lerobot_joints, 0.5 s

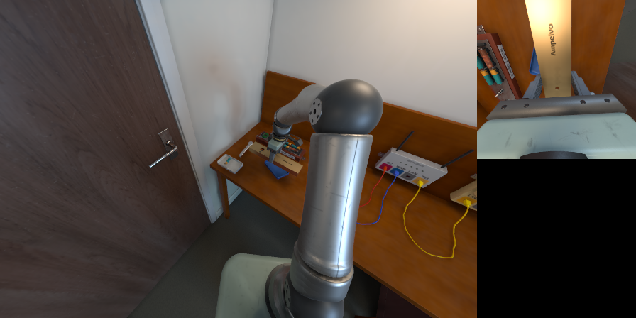R joints -2 30 3 101 -2 49 -52, 559 36 880, 0 0 -100, -84 54 0, 56. Torso joints 450. Camera 11 158 1459, 66 7 -75, 10 -99 0
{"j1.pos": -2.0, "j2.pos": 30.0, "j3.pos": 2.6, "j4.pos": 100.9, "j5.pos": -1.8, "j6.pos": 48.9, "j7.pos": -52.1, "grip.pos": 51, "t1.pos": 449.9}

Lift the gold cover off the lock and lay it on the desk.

{"j1.pos": -7.3, "j2.pos": 23.2, "j3.pos": 1.6, "j4.pos": 120.6, "j5.pos": -1.1, "j6.pos": 36.3, "j7.pos": -48.0, "grip.pos": 41, "t1.pos": 449.4}
